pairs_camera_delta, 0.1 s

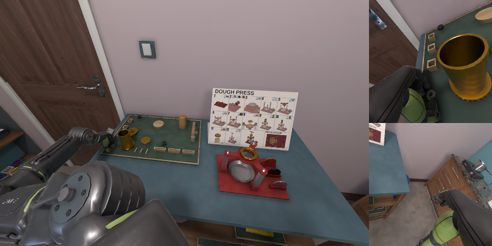R 498 292 152, 0 79 62, 77 -39 50, 96, tips 15 -12 123, 21 106 124, 4 106 125, -13 107 122, -28 104 102. L -393 130 765, 13 75 64, 21 61 -76, 15, tips 17 -26 106, 17 -68 108, 6 -44 74, -10 -40 66, -21 -39 60. Base. Head 51 38. Camera 575, 0 -79 -62

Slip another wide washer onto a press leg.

R: position x=+0 y=+0 z=+0 rotation rx=-0.1 ry=+0.0 rz=+0.0 | L: position x=+0 y=+1 z=+1 grip=-7 thumb thumb_x=+0 thumb_y=-5 thumb_z=+0 index index_x=+1 index_y=+5 index_z=+0 middle middle_x=+0 middle_y=+0 middle_z=+0 ring ring_x=+0 ring_y=+0 ring_z=+0 little little_x=+0 little_y=+0 little_z=-1 | base forward=+0 left=+0 turn_left=+0.0
